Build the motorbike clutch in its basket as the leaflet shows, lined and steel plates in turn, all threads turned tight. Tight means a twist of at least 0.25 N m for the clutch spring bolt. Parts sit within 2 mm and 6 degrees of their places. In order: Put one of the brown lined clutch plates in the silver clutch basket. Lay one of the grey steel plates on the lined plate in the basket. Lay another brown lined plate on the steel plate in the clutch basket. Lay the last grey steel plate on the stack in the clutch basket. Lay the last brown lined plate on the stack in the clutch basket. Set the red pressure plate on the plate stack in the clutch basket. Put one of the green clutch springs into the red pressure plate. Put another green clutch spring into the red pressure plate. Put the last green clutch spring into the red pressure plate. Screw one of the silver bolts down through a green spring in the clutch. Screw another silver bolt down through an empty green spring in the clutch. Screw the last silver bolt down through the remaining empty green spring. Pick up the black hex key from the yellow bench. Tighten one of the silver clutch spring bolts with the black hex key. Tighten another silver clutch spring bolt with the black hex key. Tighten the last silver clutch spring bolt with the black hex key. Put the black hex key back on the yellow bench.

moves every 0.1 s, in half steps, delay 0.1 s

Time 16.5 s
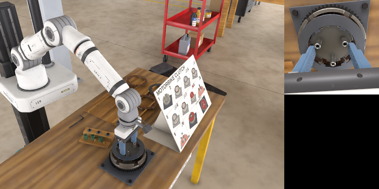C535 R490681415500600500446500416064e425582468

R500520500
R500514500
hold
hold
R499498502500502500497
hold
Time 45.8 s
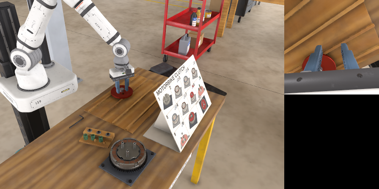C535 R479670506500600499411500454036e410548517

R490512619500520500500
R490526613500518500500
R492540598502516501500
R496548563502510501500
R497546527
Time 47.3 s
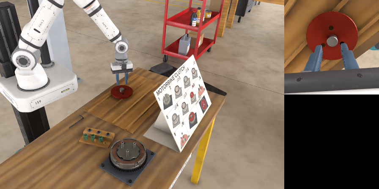C535 R477684536500600500404500471036e419554529

R500540494
R498532499
R500524500
R500514500
hold
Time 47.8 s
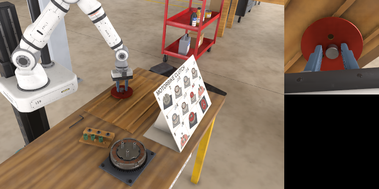C535 R477693535500600500404500471036e424558529

hold
R500498500500500500480
hold
R500500500
hold
hold
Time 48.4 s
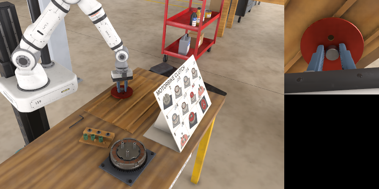C535 R477694535500600500404500471026e424558529

hold
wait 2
R500476500
R501448498
R502416486
R503400467500502500500
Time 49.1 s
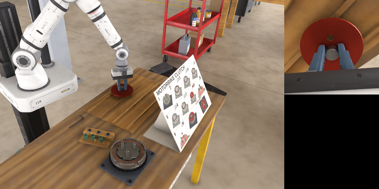C535 R477687535500600500404500470025e418554528

R507406436500506500500
R508428408500508500500
R511460390500510500500
R513482380500510500500
R512494375500510500500
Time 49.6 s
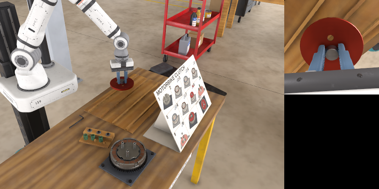C535 R479668514500600500403500477025e410548517

R511498373500510500500
R511500375498510499500
R512500375497510501500
R514500376497510501500
R515500374500512500500
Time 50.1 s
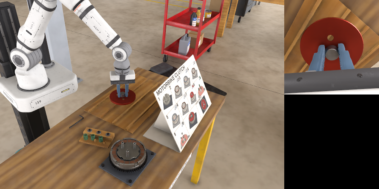C535 R482668481500600500401500485025e413552503

R515500374500512500500
R515500374498510499500
R515502374498510499500
R516500377498510499500
R517500375500510500500
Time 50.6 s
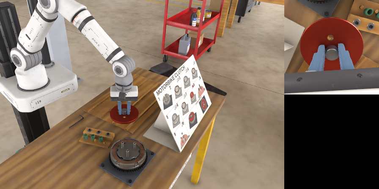C535 R485668448500600500400500495025e418561486

R518502378500510500500
R518508382498510499500
R519512391498510499500
R513520421
R507526451498504499500
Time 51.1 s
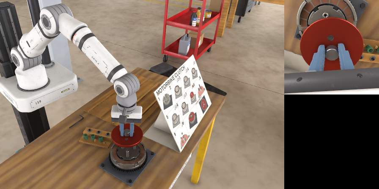C535 R489670418500600501400500504025e423577470

R504520480498502499500
R502510494
R500504500
hold
hold
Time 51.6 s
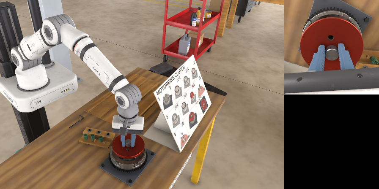C535 R490674413500600500400500505025e424580469

hold
R499498502
R499500502
hold
R500502500
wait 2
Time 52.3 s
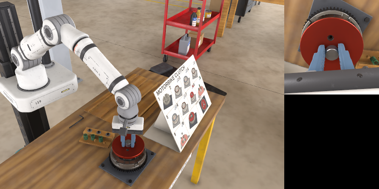C535 R490675413500600500400500505025e424580468

R499498502
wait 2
R498498499
R498502499
R498506499
R500510500
R500510500
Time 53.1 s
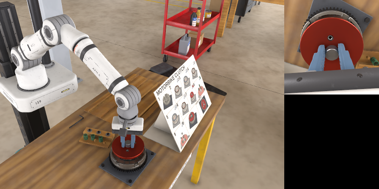C535 R490676413500600500400500505025e425580468

R500508500
R499508502
R499510502
R500510500
R500510500
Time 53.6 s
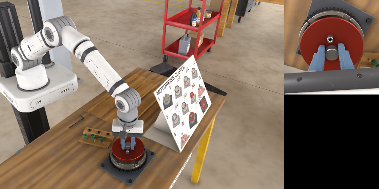C535 R490679414500600500400500505025e425582468

R500510500
R499510502
R499510502
hold
R500502500500500500510
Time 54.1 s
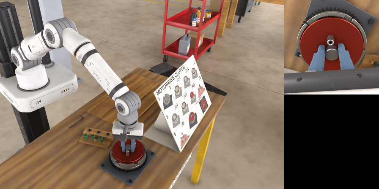C535 R490682414500600500400500505025e426583467

R500500500500500500506
hold
hold
hold
hold
R500476500
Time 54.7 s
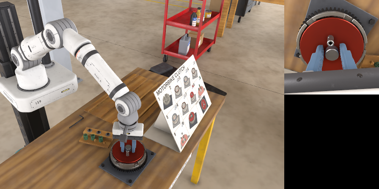C535 R490682414500600500400500505031e426583467

R496454505500496500500
R476440522501476498500
R452446543501452498495
R430462560500432500500
R418482572500420500500
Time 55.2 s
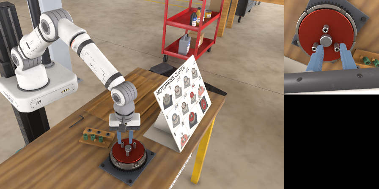C535 R484671419501600500402501482031e418569474

R414500577500414500500
R415514575502416501500
R428538565502428501500
R445558551502442501500
R466560529499464502500
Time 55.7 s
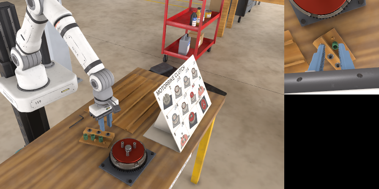C535 R463675438501600500437500423026e408556483

R484548513
R497528503500498500500
hold
R500500500
hold
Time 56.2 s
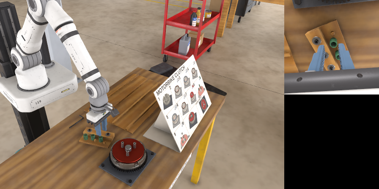C535 R460684440500600500446500416026e410558481

R500502500
R496514500
R491528501
R491534501
R494532500
R496526500
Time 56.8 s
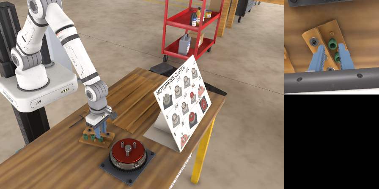C535 R459690440500600500445500416026e412561479

R498520499
hold
R500502500
R500500500500500500486
hold
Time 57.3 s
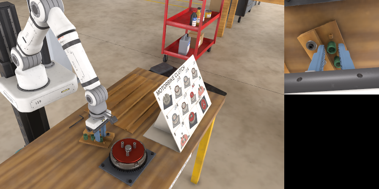C535 R459693440500600500445500416026e413562478

hold
hold
hold
hold
R500474500
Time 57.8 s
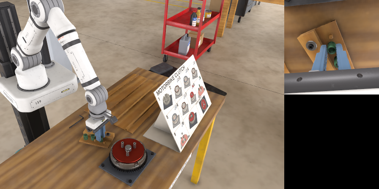C535 R459693440500600500445500416017e413562478

R501444498
R508412490
R522398479
R544406456
R566428434
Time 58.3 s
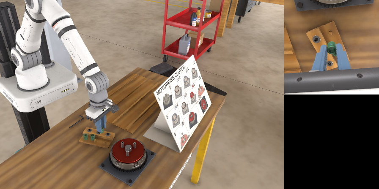C535 R463672436500600500445500416017e407556482

R582458417
R589482409500498500500
R587500408
R583510415
R563518437
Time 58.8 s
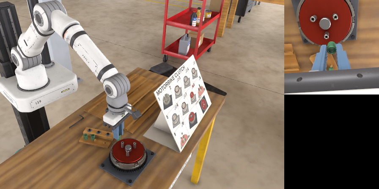C535 R485667413499600500446500416017e420574470

R540522460
R518518482
R508512492
R501506498
hold
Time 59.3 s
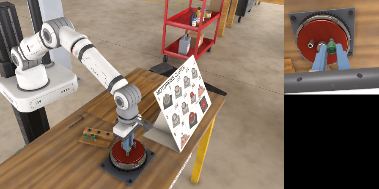C535 R490671408500600500446500416017e424582466

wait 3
R499502502
R499504502
R500508500
R500510500
R500512500
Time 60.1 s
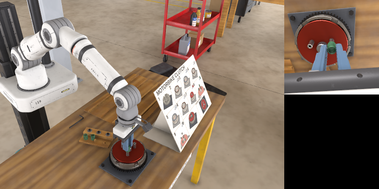C535 R490672408500600500446500416017e424583466

R499512502
R500512500
R500510500
R500510500
R500510500
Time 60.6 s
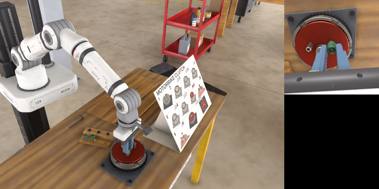C535 R490675408500600500446500416017e425584465

R500512500
R500512500
hold
R499502502500500500510
R499500502500500500509
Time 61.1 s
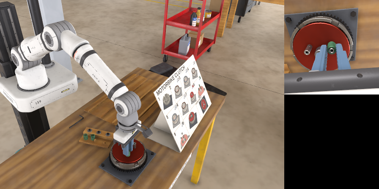C535 R490678408500600500446500416017e425585465

hold
hold
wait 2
R491476505
R481456516
R450454542
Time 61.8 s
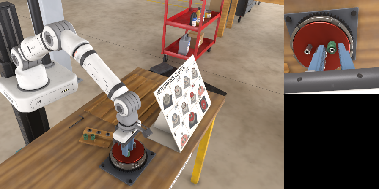C535 R489675409500600500446500416026e423581467

R420470569
R403482583
R398492585
R397506587
R400518584
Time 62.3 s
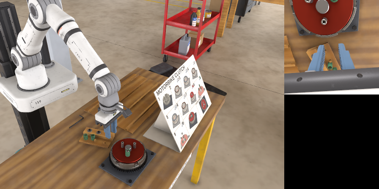C535 R468670427500600499446500416026e408557480

R410540576
R427562563
R456568538
R481556516
R494532504
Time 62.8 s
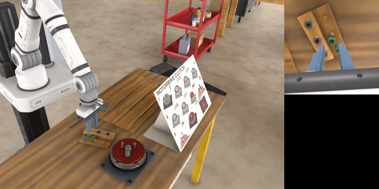C535 R450683443500600500446500416026e405554483

hold
R500500500
hold
hold
hold
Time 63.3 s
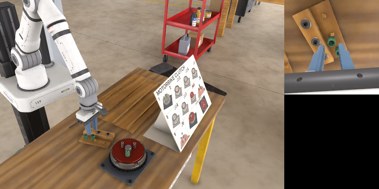C535 R449686443500600500446500416026e405555482

R499518502
R500536500
R500540500
R500528500
R499514502
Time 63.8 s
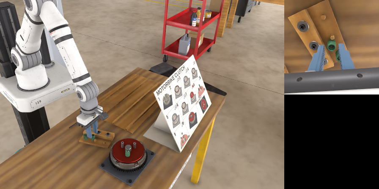C535 R450692443500600500446500416026e408558479

hold
hold
R500500500500500500486
hold
hold
hold
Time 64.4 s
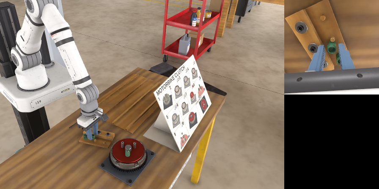C535 R450693443500600500446500416019e409559479

hold
hold
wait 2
R500476500
R503448499
R509418495
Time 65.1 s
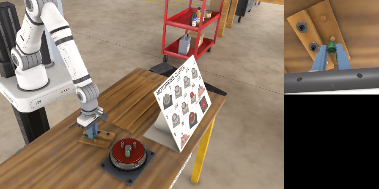C535 R450688443500600500446500416018e407556481

R522404489
R547408476
R572424462
R593452452
R603476445
